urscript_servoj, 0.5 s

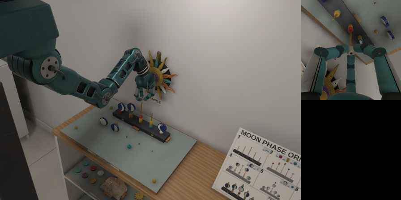R joints -1 39 75 -33 -96 -112, 612 -39 212, 8 10 -99, -28 96 7, 14, tips 0 -15 152, 13 8 152, -14 8 151. Torso joints 803. Base. Camera -302 -552 952, 72 37 -58, 50 -86 8
servoj([-0.0121, 0.6767, 1.3055, -0.5766, -1.6808, -1.9575])
rq_move(230)
set_thumb([0.000, -0.015, 0.152])
set_index([0.013, 0.008, 0.152])
set_middle([-0.014, 0.008, 0.151])
set_torso([0.803])
set_base([0.000, 0.000, 0.0000])

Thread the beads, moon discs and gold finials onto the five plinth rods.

servoj([-0.0117, 0.6591, 1.2989, -0.5732, -1.6592, -1.9322])
rq_move(254)
set_thumb([0.000, -0.003, 0.146])
set_index([-0.001, -0.001, 0.143])
set_middle([-0.001, 0.000, 0.144])
set_base([0.000, 0.000, -0.0003])
